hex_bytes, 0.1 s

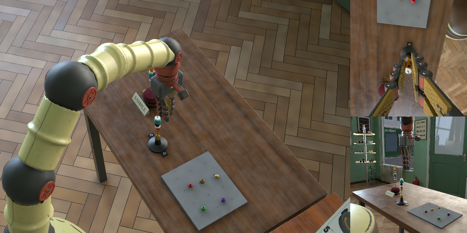R -4 1346 1007, 0 100 -1, -76 0 -65, 11. Camera 1602, 1 81 59, 100 -2 0

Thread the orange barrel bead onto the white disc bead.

7487FE7ED8027FA7E5FF4
